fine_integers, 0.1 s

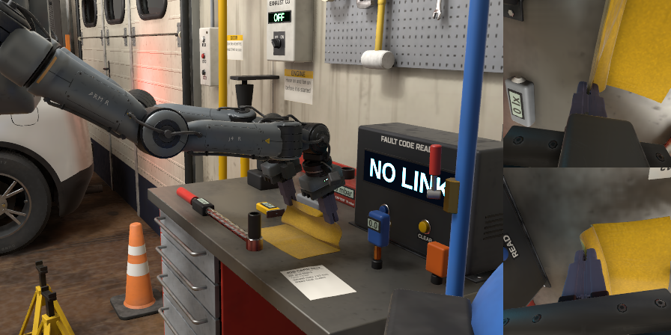R 736 -136 82, 30 5 -95, -94 -16 -30, 3. L 705 55 75, 29 5 -96, -94 -17 -29, 3. Base. Camera 180 -1297 493, 29 93 -22, 96 -29 0
73649,-13618,8217,-22129,18620,-2863,270,70499,5538,7549,-22221,18623,-2787,318,0,0,0

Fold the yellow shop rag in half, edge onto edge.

70492,-14178,7141,-22877,19267,-1780,24,67573,5057,6621,-22970,19232,-1781,606,-3,12,3
